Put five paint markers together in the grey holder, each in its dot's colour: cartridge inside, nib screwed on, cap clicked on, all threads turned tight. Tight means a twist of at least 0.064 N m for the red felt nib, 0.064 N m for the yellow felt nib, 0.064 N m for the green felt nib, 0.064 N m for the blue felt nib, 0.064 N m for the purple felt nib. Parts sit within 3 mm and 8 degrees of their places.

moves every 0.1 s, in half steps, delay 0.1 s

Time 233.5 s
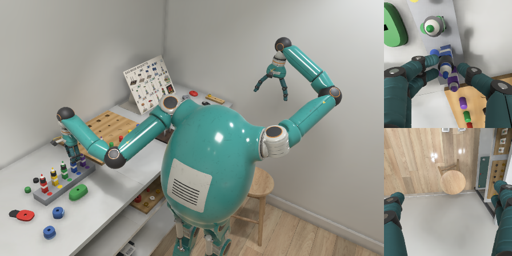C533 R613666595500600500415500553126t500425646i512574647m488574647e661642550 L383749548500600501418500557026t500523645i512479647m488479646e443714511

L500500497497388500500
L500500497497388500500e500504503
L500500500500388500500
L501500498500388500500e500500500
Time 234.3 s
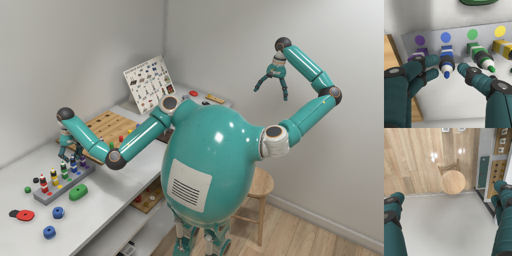C533 R613666595500600500415500553126t500425646i512574647m488574647e661642550 L383749547500600500454500411026t500523645i512479647m488479646e443716511

L501504498500388500500
L503504500500414500500e502512507
L502502501500458500500
hold
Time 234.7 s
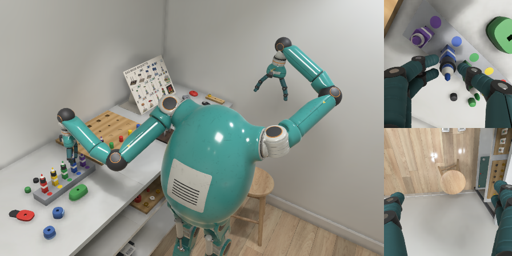C533 R613666595500600499415500553126t500425646i512574647m488574647e661642550 L383750547500600500523500403026t500523645i512479647m488479646e444718512

hold
Lt500497500i500504500m500504500e498492496
L500502500t500496500i500505500
Lm500504500
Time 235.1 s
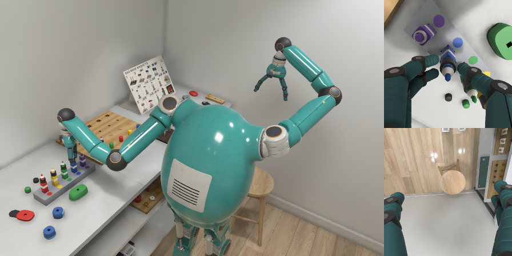C533 R613666595500600499415500553126t500425646i512574647m488574647e661642550 L383750547500600500524500403024t500521645i512481647m488480646e444717512

L500502500500508500500t500496500i500505500m500504500e497484490
L497500500500550500500t500496500i500505500m500504500e496450469
L498500499500594500500t500501500i500502500m500504500
L498500499501612498500t500498499i500502499m500501499
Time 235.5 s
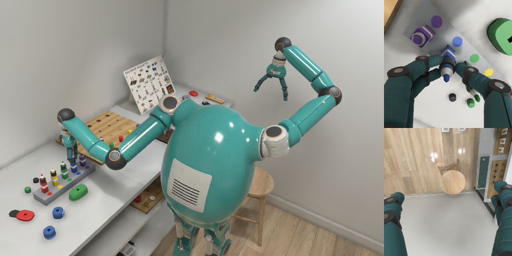C533 R613666595500600499415500553126t500425646i512574647m488574647e661642550 L383750547500600500498500400017t500518646i512484647m488484647e443709507

L499500502503616500500t500493497i500506497m500504498e496474489
L499500502502618501500t500487495i500509496m500506497e498486493
L499500502502618501500t500487495i500510496m500507497
L499500502502618501500
